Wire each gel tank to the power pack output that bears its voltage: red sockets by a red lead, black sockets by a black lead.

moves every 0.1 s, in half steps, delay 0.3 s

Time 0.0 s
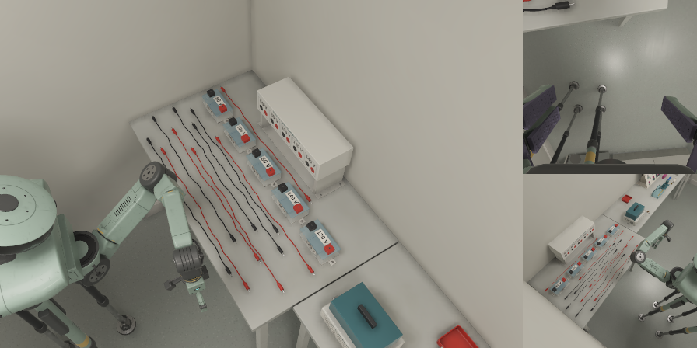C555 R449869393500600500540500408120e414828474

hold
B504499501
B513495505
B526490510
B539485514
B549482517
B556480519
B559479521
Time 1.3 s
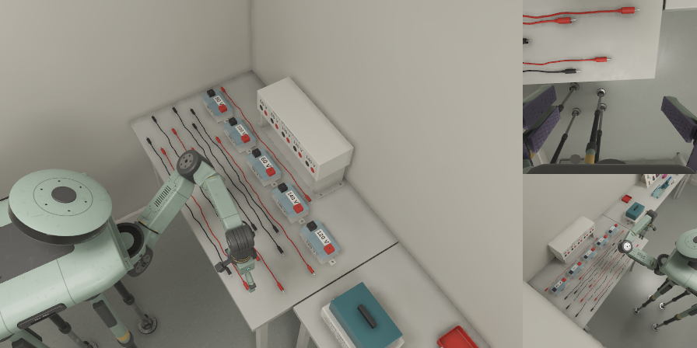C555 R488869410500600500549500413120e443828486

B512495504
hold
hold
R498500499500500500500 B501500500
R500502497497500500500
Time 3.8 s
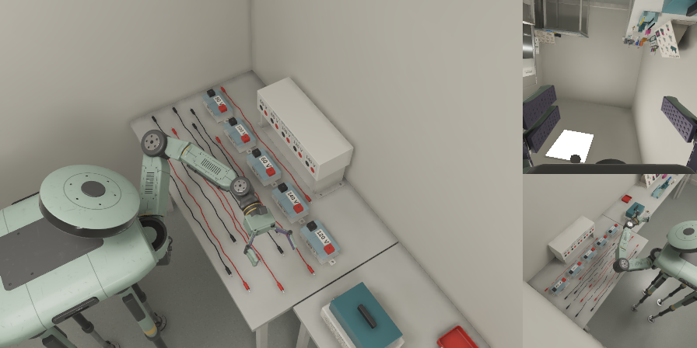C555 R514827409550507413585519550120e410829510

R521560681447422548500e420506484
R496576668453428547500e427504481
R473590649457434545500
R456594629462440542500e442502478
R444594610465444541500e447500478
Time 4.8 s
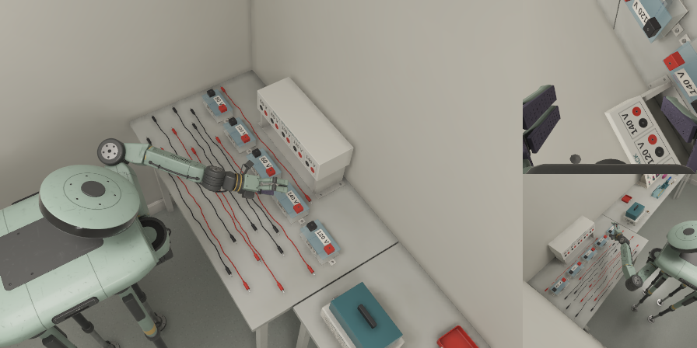C555 R515859484592539507461587531120e372832503

R483518510494492508500
hold
hold
hold
R502500504
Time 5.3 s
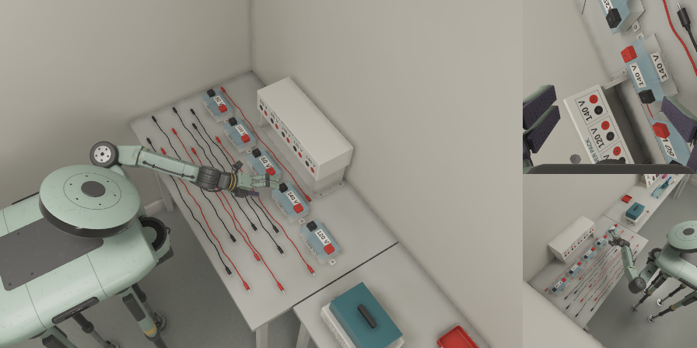C555 R506868490584553515445583514120e366832499

R508498513500496503500e511502508
R514494528495488506500e527504517
R523490544493482510500e543506526
R527490554489476515500e558508532
R532490555485472517500e570512536
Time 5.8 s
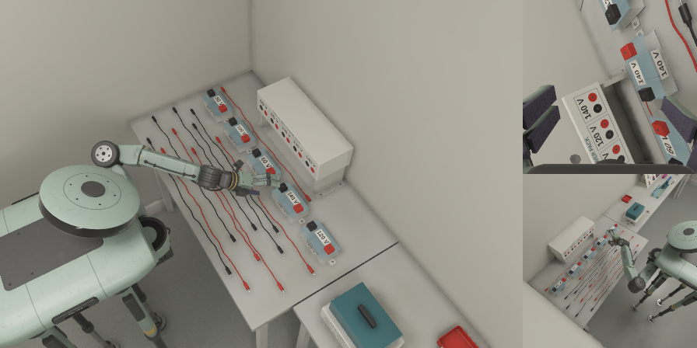C555 R507868492582554517444582512120e367832500

R534492555482470521500e584514537
R531496545480470525500e594514534
R526500532476470530500e602516530
R523502517474470533500e610514523
R519504501474474536500e610514516
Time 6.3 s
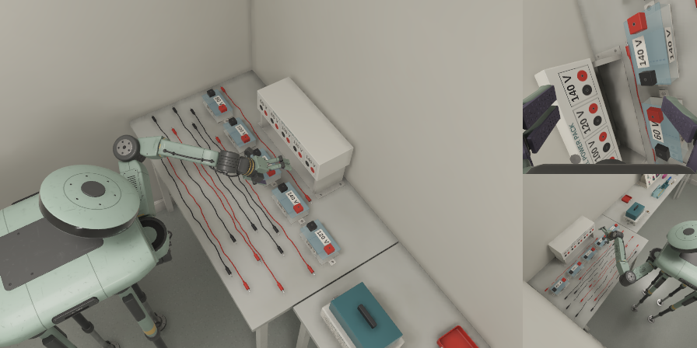C555 R515866506567569527431571487120e384835508

R512506487477480535500e601512507
R507506478478486533500e593512501
R503504475480488530500e581512497
R500502476483492527500e568510495
R499500482487496521500e549504494
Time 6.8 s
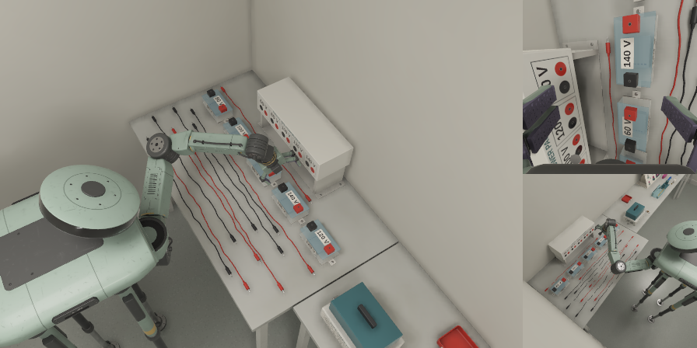C555 R520867507536591519420541457120e412839513

R498500489495498511500e525502496
R499500494499498504500
hold
hold
R524518505500500500460e510482493
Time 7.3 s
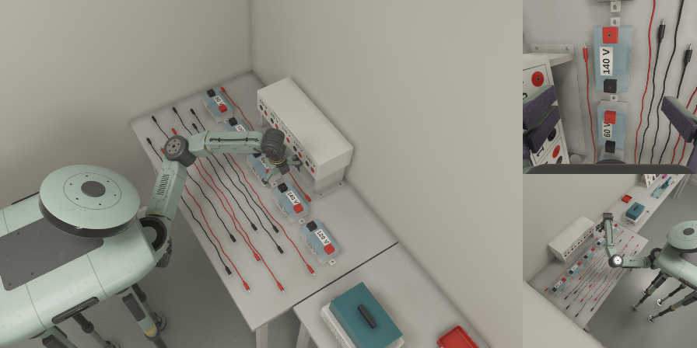C555 R520867502517598510416520449120e427841512

R551536512500500500460e528484488
R567552517500502500460e546510491
R572562520500502500460e555528493
R562566523500500500460e549532494
R551562522501500498460e536528494
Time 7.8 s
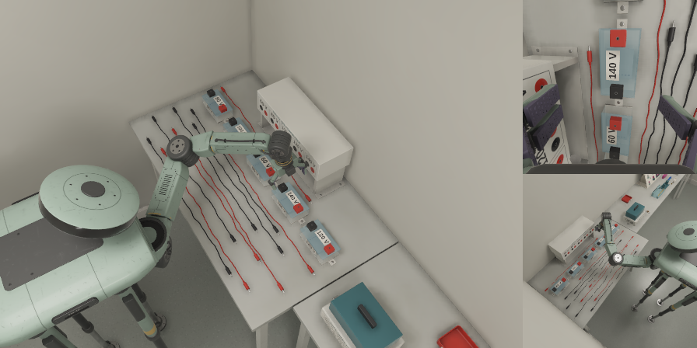C555 R527872504516598510416519448110e430839511

R537550520501500498460
R525538516501500498460
R512520507501500498460
R503508502501500498460
R500500500501500498466
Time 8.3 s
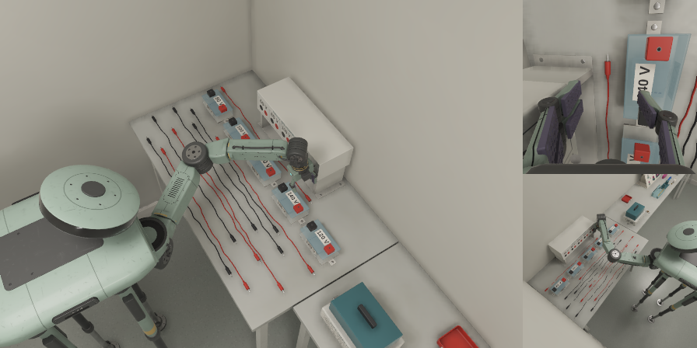C555 R541887509515598510416518449066e442846509

R500500500500500500500
hold
R500500500
R500504500500500500497
R503530502
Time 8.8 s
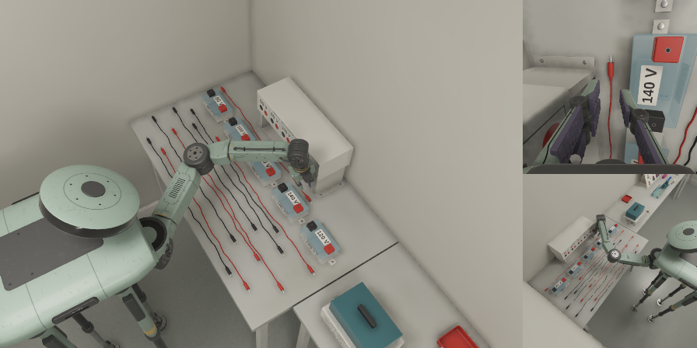C555 R542889510516598510416519449020e443847509

R508558506
R511574508
R511574508e502536504
R509562504e499522502
R508546503e500516500
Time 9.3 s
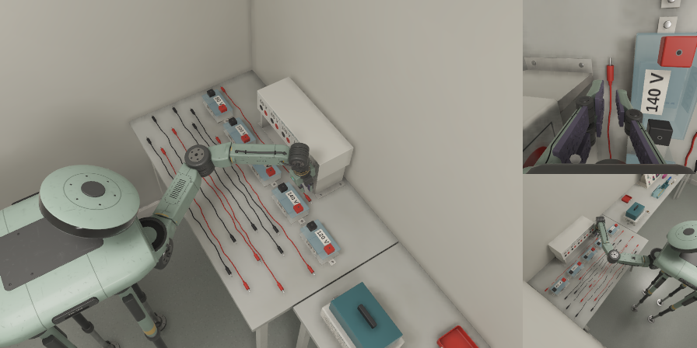C555 R543897511516598510416519449015e444851509

R505530504e500516500
R503520502
R502510501
hold
R500500500500498500485
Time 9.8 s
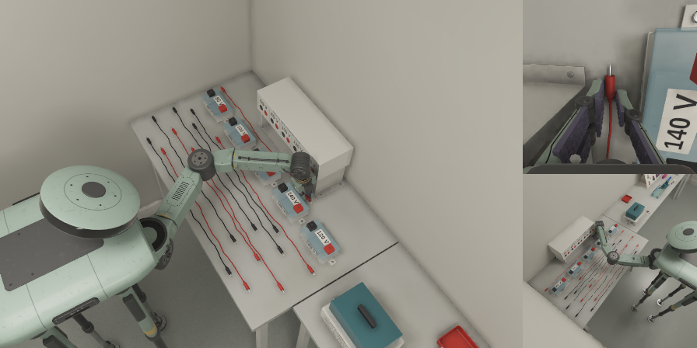C555 R545911512516598510416519449015e445858510

hold
hold
hold
hold
hold
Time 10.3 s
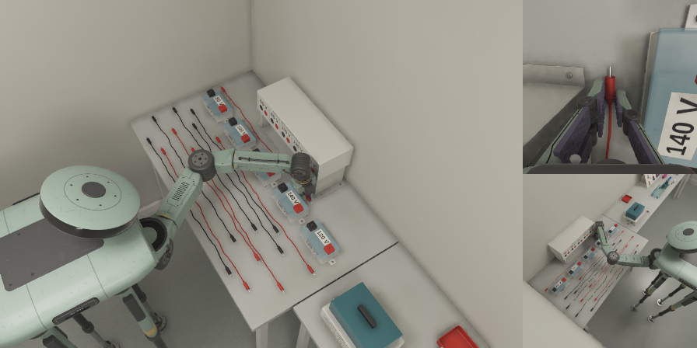C555 R545911512516598510417519448011e445859509

hold
hold
R497474498
R492446497
R489418495
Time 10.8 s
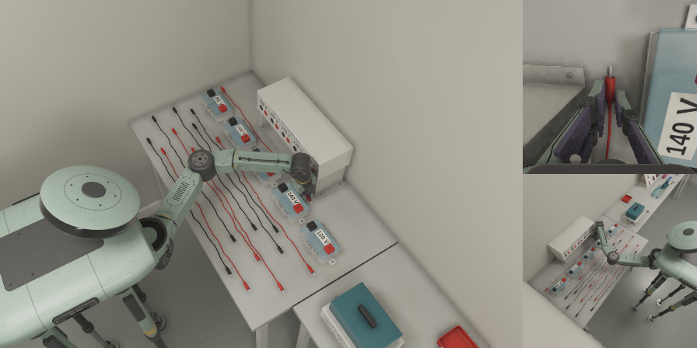C555 R545911512516598510417519448010e445859509

R488404493502502501500e496448495
R482396497508510506500e500436490
R474396506516518512500e503432485
R457410525526526519500e491434486
R443430545535534523500e474438491
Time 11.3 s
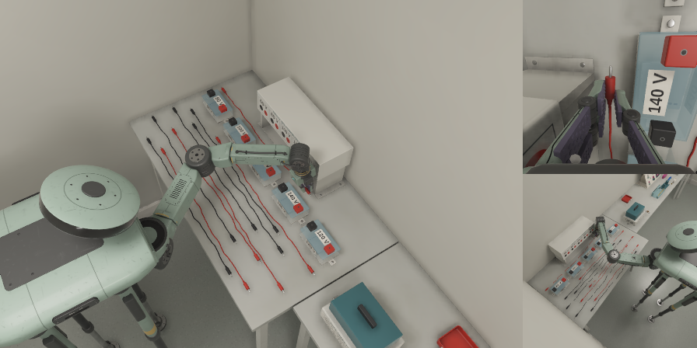C555 R542893511516598511416519450010e444851509

R430452563543538522500e449450502
R425472572546540519500e429462510
R426488577548540515500e412472512
R426492577548538513500e402482512
R427492576550538507500e391512520
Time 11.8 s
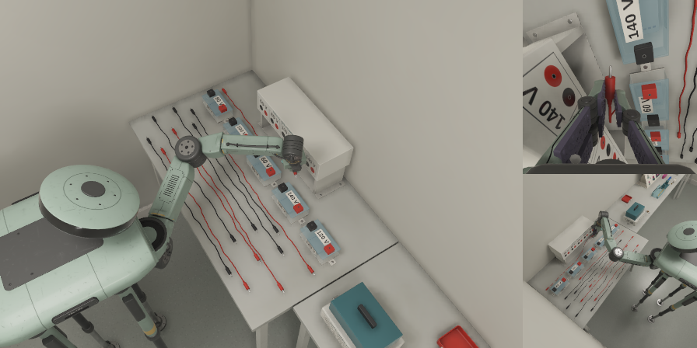C555 R528874521507592538403515481010e438835507

R430492575550538502500e378522518
R430492575551538498500
R431490574549538494500
R427490576548540488500
R427492576547540483500
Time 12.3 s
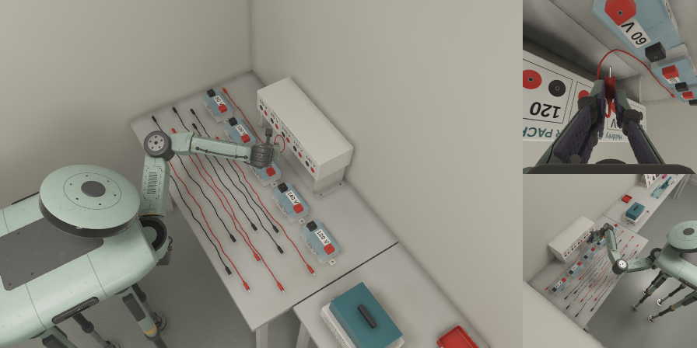C555 R509871542522567571403508522010e410833512

R426498577547538477500
R429504574543536475500
R432524569539534474500
R440544562534532473500
R459560542523522479500
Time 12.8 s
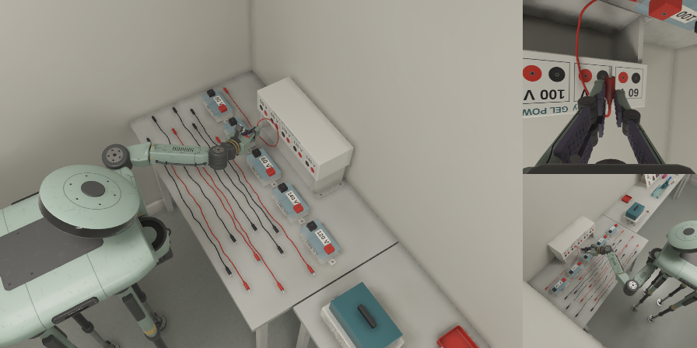C555 R490869563555528578418503557010e370847507

R478566523512512487500
R493556510505506494500
R499540504
R500522503
R500508500
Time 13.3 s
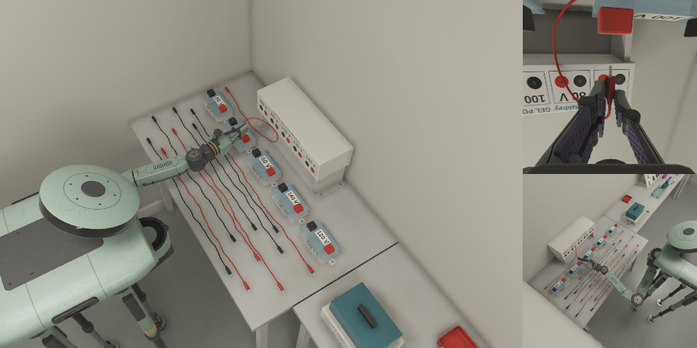C555 R479882574573500568432502573010e352885494

hold
R500500500
hold
hold
R500504500
R500510500
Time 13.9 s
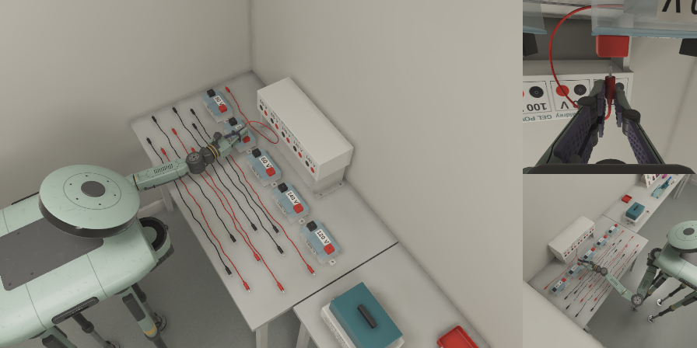C555 R479886574574500568432502574010e353891493

R500512500502498501500
R500510500
R500510500
R500512500
R500512500
R500516500
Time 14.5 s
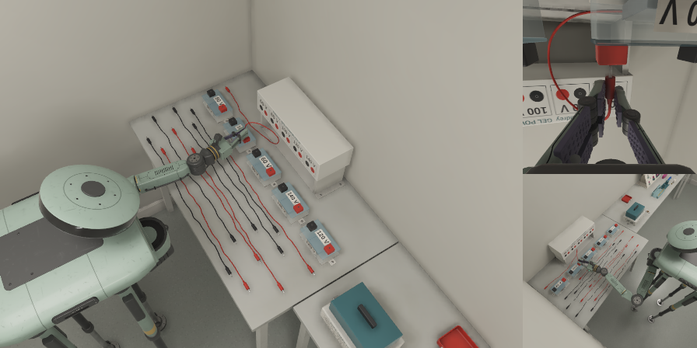C555 R479888574573500568432501573010e353893492

R499524502
R499532502
R500532503
R500532503497500500500
R500528503
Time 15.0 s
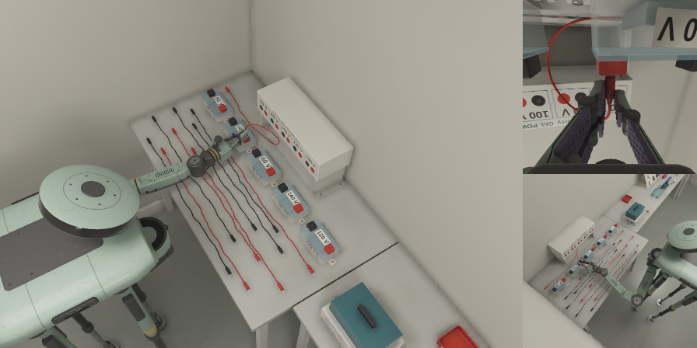C555 R479891574573499568432501573010e354896491

hold
R500520503
R500512503
R500506503
R500502503
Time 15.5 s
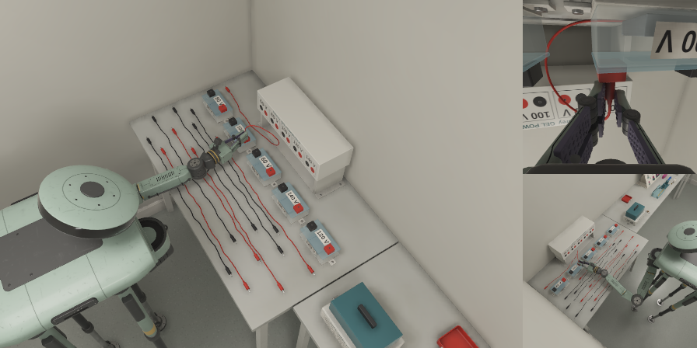C555 R479893574573496568432501573010e355902489

R500500503
hold
hold
R500502500499500502510
R500502500499500502508
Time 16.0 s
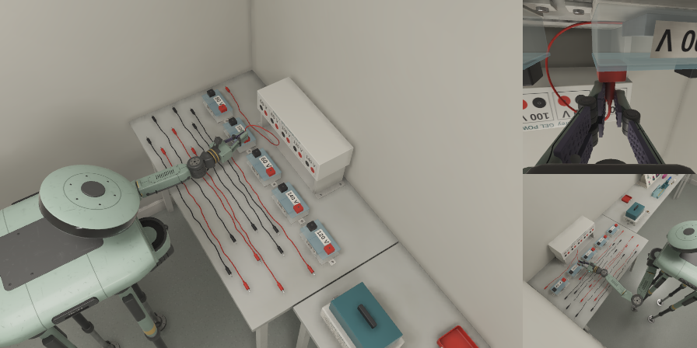C555 R479893574573498568432502573010e354898491

hold
hold
R491494491
R470486470
R455466460499498502500
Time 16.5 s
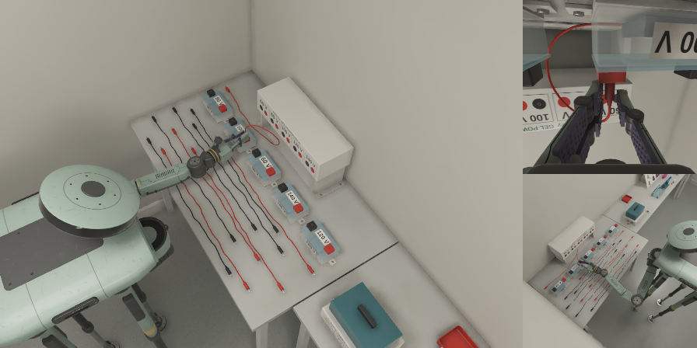C555 R479893574573500568432502573018e354897491

R458432462496494505500
R478412466491488509500e469374509
R499410460485482514500e494348525
R523424445480478517500
R541454426478478516500
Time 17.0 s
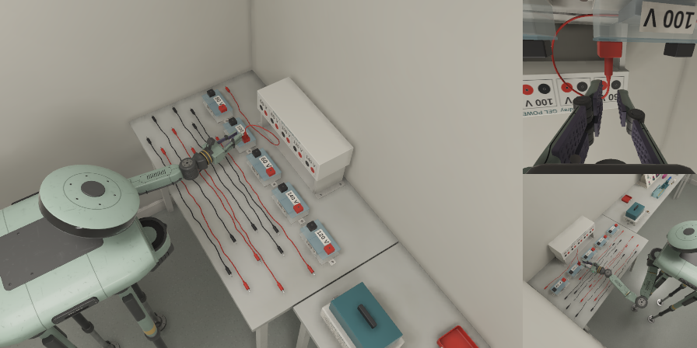C555 R471885567572501570430502572018e345887487

R550482415478476516500
R553496410475474517500
R555502411475474517500
R552504415475476514500e625428549
R551504416475476511500
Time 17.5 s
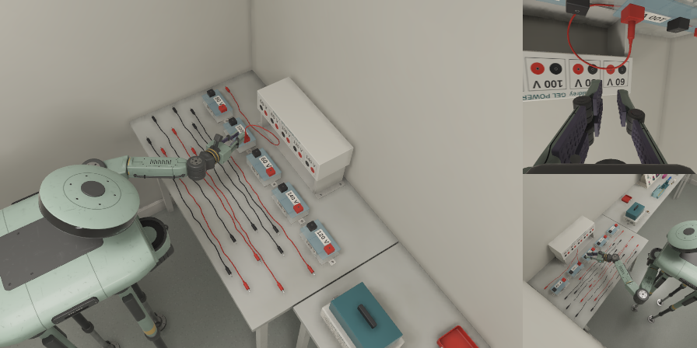C555 R477869551556523580418502557018e353851496

R550504418473474510500
R549504419473474510500
R550502418473476510500
R550504418471476509500e630478506
R549504419471474506500e626484498
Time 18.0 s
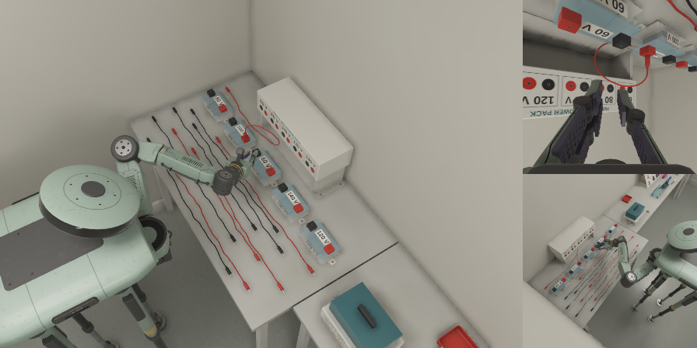C555 R490870528532548582407502536018e385833508

R548504421471474506500e616494493
R549504419470476503500e610504489
R549506419472476502500e595490478
R547506418472476502500e584476467
R547506418471476499500e578486468
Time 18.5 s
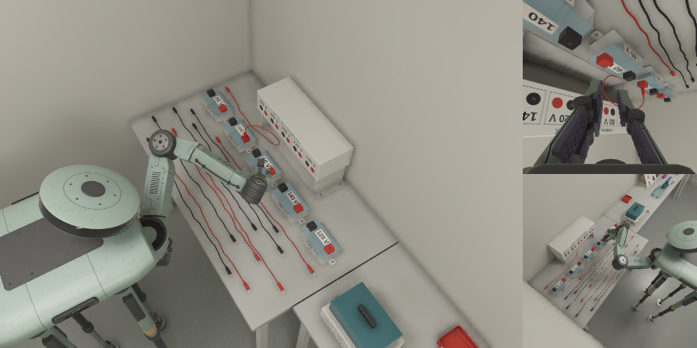C555 R503871506510570571401501513018e419828509

R547506418470476498500e576506474
R550508418471476496500e574516477
R551508416472476494500e570520475
R550508415472476494500e564520473
R551508413471476492500e560520472
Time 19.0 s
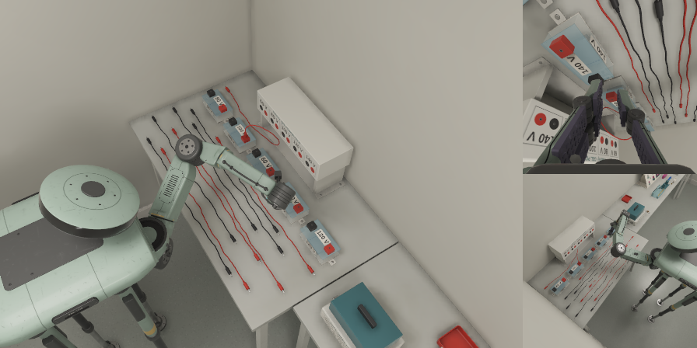C555 R515872483495586551400500490018e443826502

R554506413474476491500e556520471
R557506408473476490500e554522470
R557510405474478488500e552522469
R554518408475478487500e546524471
R551532416477480488500e539528477
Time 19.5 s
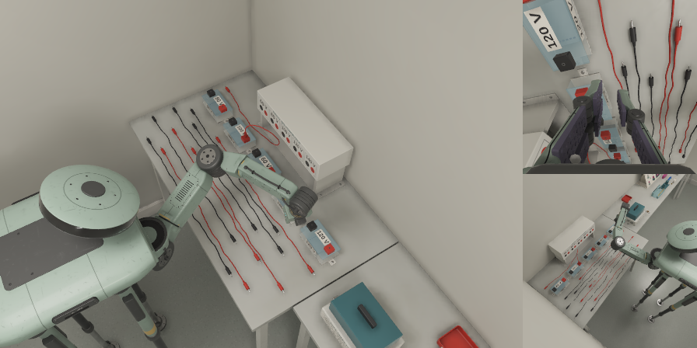C555 R529874460491596525405500468018e460832494

R540550435481482489500
R526558462487488491500
R511554485
R502540497
R500520500
